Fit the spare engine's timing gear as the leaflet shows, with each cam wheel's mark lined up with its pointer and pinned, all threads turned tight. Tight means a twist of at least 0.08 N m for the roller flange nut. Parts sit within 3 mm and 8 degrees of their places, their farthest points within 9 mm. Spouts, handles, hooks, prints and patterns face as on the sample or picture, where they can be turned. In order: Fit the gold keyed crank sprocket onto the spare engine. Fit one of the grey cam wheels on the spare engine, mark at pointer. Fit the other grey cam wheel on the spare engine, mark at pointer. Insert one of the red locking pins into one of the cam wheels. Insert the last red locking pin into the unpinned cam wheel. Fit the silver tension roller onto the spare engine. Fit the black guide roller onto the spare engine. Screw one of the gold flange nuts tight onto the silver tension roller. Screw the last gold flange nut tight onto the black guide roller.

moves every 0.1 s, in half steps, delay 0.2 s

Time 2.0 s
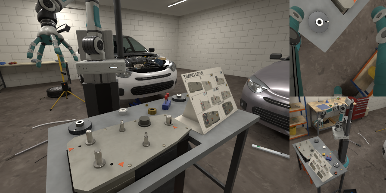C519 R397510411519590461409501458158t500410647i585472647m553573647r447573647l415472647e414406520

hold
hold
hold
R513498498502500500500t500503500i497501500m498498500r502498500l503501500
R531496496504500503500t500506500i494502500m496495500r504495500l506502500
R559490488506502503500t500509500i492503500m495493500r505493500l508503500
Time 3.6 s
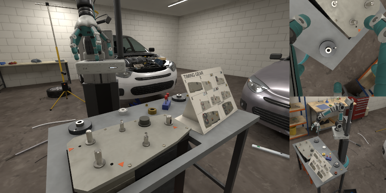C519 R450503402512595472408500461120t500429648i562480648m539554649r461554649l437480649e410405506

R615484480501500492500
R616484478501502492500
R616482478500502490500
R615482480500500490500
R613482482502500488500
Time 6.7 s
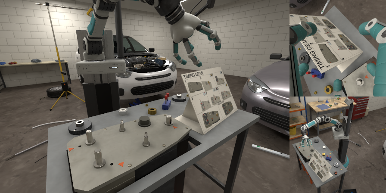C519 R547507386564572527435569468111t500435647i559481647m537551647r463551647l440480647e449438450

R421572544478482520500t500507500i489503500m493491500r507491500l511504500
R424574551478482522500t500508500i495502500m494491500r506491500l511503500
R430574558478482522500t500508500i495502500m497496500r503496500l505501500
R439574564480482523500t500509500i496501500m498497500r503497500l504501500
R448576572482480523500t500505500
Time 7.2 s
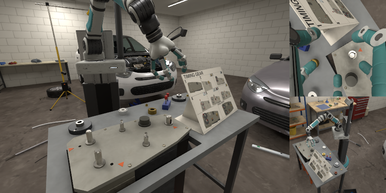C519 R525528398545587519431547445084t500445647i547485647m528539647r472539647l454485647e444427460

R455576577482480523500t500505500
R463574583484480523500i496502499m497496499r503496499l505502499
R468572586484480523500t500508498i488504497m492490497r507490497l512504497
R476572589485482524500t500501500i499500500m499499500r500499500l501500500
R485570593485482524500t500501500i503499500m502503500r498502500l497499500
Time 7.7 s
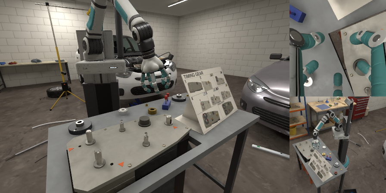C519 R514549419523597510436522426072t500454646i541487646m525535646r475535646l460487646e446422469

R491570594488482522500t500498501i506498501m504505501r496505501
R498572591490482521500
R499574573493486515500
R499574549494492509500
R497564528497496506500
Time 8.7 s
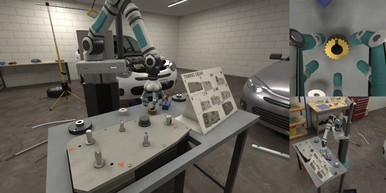C519 R511580445500600500448500415075t500454647i543486646m527537646r473537646l457486646e464432474

hold
hold
hold
R498494502
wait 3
R496512501t500502500i499501500m499499500r501499500l501501500
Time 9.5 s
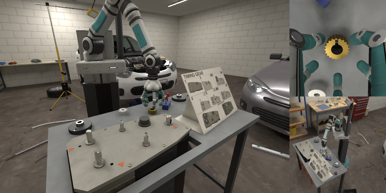C519 R511580445500600500448500415075t500454647i543486646m527537646r473537646l457486646e463431474

R494528501t500505500i496501500m497496500r503496500l504501500
R493540503t500505500
R495544503t500505500i496501500m497496500r503496500l504501500
R496536501t500501500i499500500m499499500r500499500l501500500
R496522501t500507498i491503498m494492498r506492498l509503498
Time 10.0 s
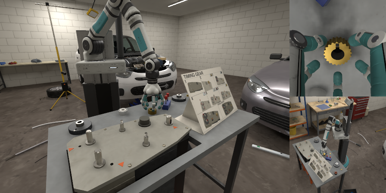C519 R511587445500600500448500415067t500459647i540487646m524534646r476534646l460487646e466435472

R496510501t500501500i500500501m500499500r500499500l501500500
Rt500502500i498501500m499498500r502498500l502501500
Rt500498501i502500501m502502501r498502501l498500501
Rt500501501i499501501m500500501r500500501l500500501
Rt500504500i496501500m498497500r502497500l503501500
Rt500505500l504501500
Rt500506500i495502500m497496500r503496500l504501500
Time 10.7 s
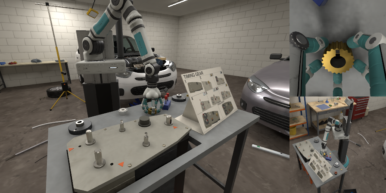C519 R510591445500600500448500415060t500462647i537488646m522531646r478531646l463488646e469439471

Rt500505500i495502500m497496500r503496500l504501500
Rt500500499i500501500l504501500
Rt500499499i501500500m501500500r501499500l504501500
Rt500503499i497501499m499498499r501499499l501500500
R500498502t500517494i479506491m488484492r511485492l517506492
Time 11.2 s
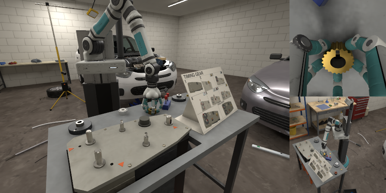C519 R510591445500600500448500415050t500466647i533490647m519527647r481526647l468489647e469439471

Rt500528487i463512479m478470479r521471479l533511480
Rt500534479i456514467m473462467r527463467l543514468
Ri457514469l542513469
Rm475463469r526464469
R498496502i458514469l541512470
Rt500532480m475463468
R498494502
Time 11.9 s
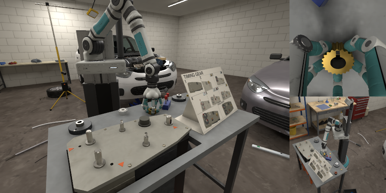C519 R510591445500600500448500415045t500470646i529491646m517526646r482525646l470491645e469439471

R498482502
R496468497500502500500
R492452478500514500500
R488442455500530500500
R487440428500548500500
R487446406500562500500
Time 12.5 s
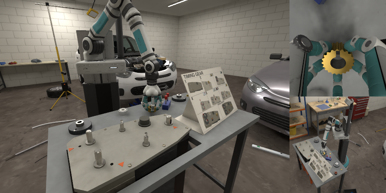C519 R510586444500600500444500417045t500470646i529491646m517526646r482525646l470491645e466435471

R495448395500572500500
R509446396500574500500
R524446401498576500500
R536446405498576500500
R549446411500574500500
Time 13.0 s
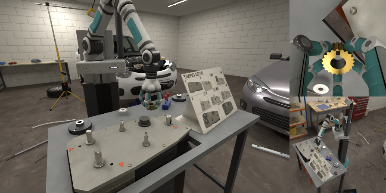C519 R509571419500600501408501461045t500470646i529491646m517526646r482525646l470491645e457433464

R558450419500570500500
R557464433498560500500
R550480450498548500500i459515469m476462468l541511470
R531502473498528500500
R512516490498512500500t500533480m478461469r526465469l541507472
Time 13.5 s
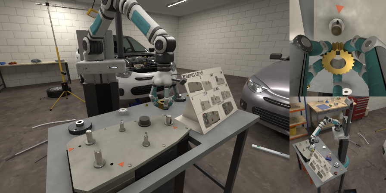C519 R522559395500600500403500526045t500470646i529491646m517526646r482525646l470491645e461442456

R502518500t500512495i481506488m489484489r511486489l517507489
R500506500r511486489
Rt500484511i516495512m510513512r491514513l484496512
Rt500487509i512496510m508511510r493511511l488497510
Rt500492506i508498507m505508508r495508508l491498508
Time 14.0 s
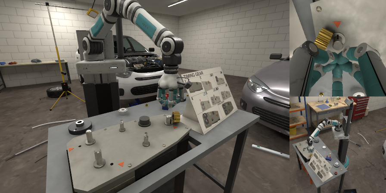C519 R527562391500600500408500539002t500490639i508497638m505507637r495506636l491496637e464448454

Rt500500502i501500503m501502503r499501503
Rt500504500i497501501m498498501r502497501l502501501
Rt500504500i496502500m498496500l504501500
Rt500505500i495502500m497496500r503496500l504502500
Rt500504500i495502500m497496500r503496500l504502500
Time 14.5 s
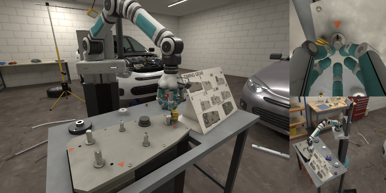C519 R527562391500600500408500539021t500480646i517494647m511516646r490514647l481494646e464448454

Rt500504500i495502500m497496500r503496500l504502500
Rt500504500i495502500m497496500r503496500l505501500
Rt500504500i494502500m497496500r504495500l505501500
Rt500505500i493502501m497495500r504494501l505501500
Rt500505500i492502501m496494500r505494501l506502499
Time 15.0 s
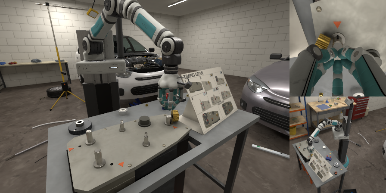C519 R527562391500600500408500539009t500487647i511497648m507510647r493509647l487496647e464448454

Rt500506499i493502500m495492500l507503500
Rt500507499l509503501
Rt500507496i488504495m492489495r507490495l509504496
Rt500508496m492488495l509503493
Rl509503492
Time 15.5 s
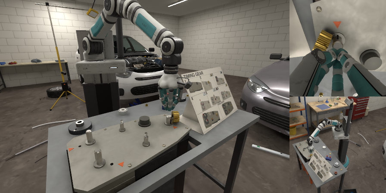C519 R527562391500600500408500539005t500489649i509497651m507509652r494508651l489496652e464448454

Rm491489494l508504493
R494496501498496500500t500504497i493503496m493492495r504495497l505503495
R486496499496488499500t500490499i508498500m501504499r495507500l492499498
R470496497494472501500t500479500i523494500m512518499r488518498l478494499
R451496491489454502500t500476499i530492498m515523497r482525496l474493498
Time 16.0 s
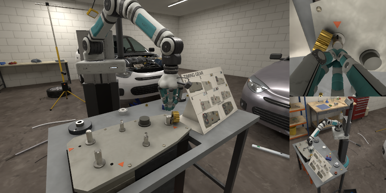C519 R526562391500600499407501537003t500489648i508497651m506509652r495505651l489495648e463447454

R443496492485440503500t500479499i526492497m515521497r483524497
R442496494483430505500i515495496m509512496r489515498
R450498497482424509500t500495499l495498500
R463500501482424511500i502499499
R475500506481424515500i500499500m501501500r500501500l500500501
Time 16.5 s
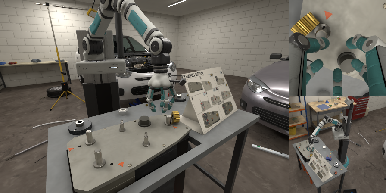C519 R514561389501599487401499486060t500461647i537489647m521531648r477530647l463488646e456437457

R482500507481426517500m501500500
R490500510482426519500l501500500
R494502511482428521500
R500502512482428523500
R503504515481428527500
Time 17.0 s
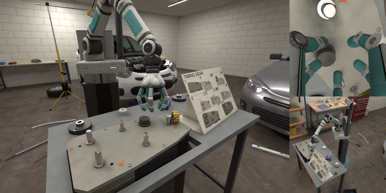C519 R509562390501596470435478427062t500461646i537488647m523531647r477532647l463488647e455432462

R507504518480430529500
R513504521480432529500
R518504522480432533500
R526504525481434535500
R534506527481434537500
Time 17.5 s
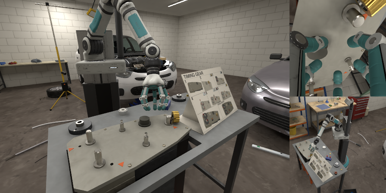C519 R511564393502590456494456410062t500461646i537488647m523531647r477532647l463488647e457432465

R541508530481436539500
R545508533480440541500
R545506533481444539500
R536506527486456532500
R523502516490470523500
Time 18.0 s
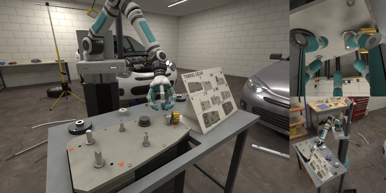C519 R521566400502581442561453436062t500461646i537488647m523531647r477532647l463488647e465435471

R511502508494484513500
hold
hold
R498496502
hold
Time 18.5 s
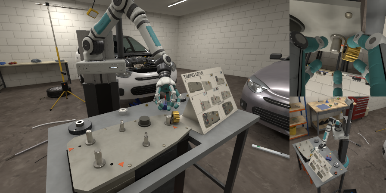C519 R527567403502576436583462458062t500461646i537488647m523531647r477532647l463488647e470438474

R504498503
R514500501
R525504498
R532510494
R526516489500498500500
R513520484
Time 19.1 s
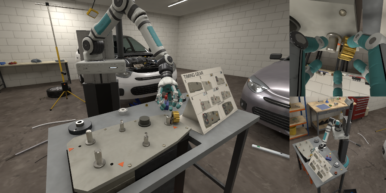C519 R531568403502577436582462458062t500461646i537488647m523531647r477532647l463488647e473442473

R503518482t500502500i498501500m499499500r501498500l502501500
R499516486t500504499i493502498m496494498r504494498l506502498
R497508493t500501500i498501500m499499500r501499500l501500500
R496502499t500502500i496501499m498497499r503496499l504501499
R498498502t500500501i502499501m501502501r499501501l498499501
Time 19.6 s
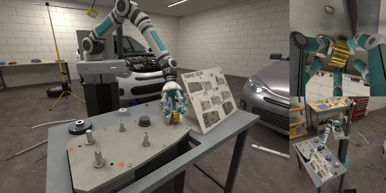C519 R535573399503577436583462458059t500462646i535488647m522530646r478530647l465489646e475446471

hold
Rt500502501i498501501m499498501r501499501l501501501
Rt500505500i495502500m497496500r503496500l504501500
Rt500505500l505502500
Rt500506500i494502500m497495500r503495500l505502500
Rt500505500i495502500m497496500r501498500l505502500
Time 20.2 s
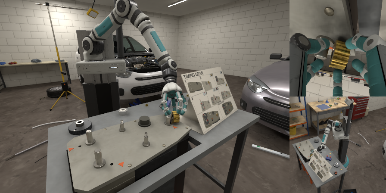C519 R534573398503577436583462459050t500467647i531490647m519527647r481527647l468490647e475447471

Rt500505500i497501500m497496500r500500499l505501500
Rt500506500i500500499m497496500r500500499l505501500
Rt500505500m497496500l505501500
Rt500505500m497496500l505502500
Rt500506500m497496500l505502500
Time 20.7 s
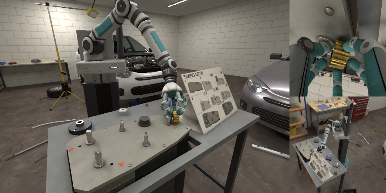C519 R534573398503577436583462459039t500475647i528491647m515521647r481525646l475492647e475447471

Rt500505500m497496500l505502500
Rt500500499m497495500l505502500
Rt500502499m499498499l501501499
Rt500510495i489504496m492489493r507491496l511504494
Rt500518491i479507490m486481486r514482490l521507487
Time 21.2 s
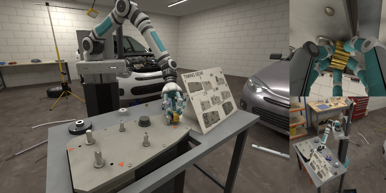C519 R534573398503577436583462459034t500479647i529491646m513518648r481525646l480493648e475447471

Rm486481486
Rt500515492r514482489l517508489
Rt500513493m486480486l514509491
Rr515482489l513510491
hold
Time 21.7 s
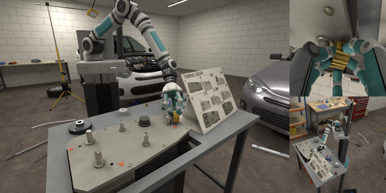C519 R535573398503577436583462459031t500482646i526492645m512518647r481525646l485493645e475447471

hold
R496486509m486480485l513511491
R496474520t500515492i479506489m485477483r517479487l515512489
R497462530t500516491i478507488m484476482r517478486l516513488
R496456534t500518490i476509486m481474479r519476484l519513486
R488452532503500496500t500519489i474510484m480473477r519475482l519514485
R480452523505500495500t500518489l519514486
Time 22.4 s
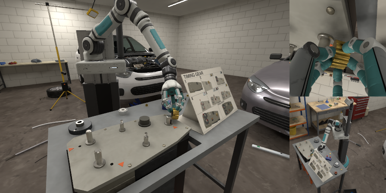C519 R534568403503577436583462459031t500483646i525491646m513517647r482525646l485494645e473441474

R460458499512498490500m481474478l518514486
R443470475521496487500
R448480464524498490500
R462488465525498494500
R476490467527498499500i475511484r520474481l517514487
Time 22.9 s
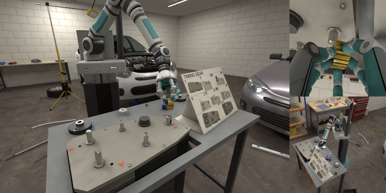C519 R525559403510583445581461456030t500484645i525492645m513518647r482525646l485494644e461430473

R481490468526500501500
R485494471526500503500t501516490m480473477
R484498467528500501500
R481498458533498498500
R478502453533496488500t501516491i475512484l516514488
